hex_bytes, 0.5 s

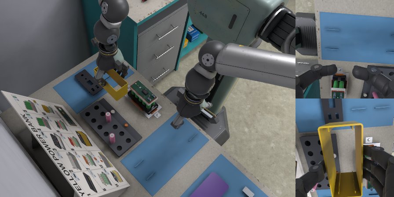R -86 818 582, 0 100 0, 72 0 69, 51, tips 0 -35 145, 23 33 147, 0 33 146, -23 33 147. L 174 811 413, 0 100 1, -73 1 -69, 22, tips 0 21 129, 23 -103 129, 0 -19 131, -23 -103 129. Base. Camera 968, 5 85 52, 100 -6 0

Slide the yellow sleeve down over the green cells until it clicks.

441B5C75C800800800B6B8008008008008008008008008008008008008047FE800800800800D31800800800800800800800800800800800800800800800
